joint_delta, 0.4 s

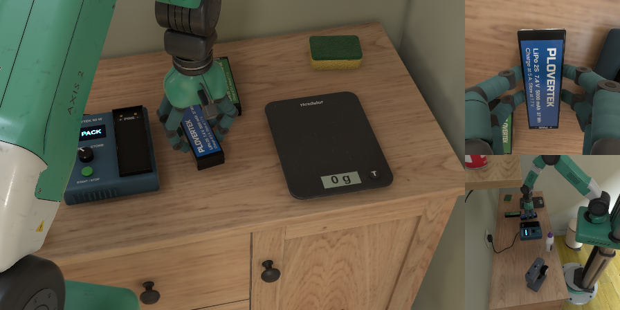R joints 10 48 105 0 27 -130, 535 -87 41, 0 0 -100, -50 86 0, 40, tips 18 -27 146, 18 28 146, -18 28 146, -18 -28 146. Torso joints 821. Camera -158 -265 805, 65 11 -75, 16 -99 -1

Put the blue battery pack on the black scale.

R574489417500593465485t500530487i500457479m500457479r500541480
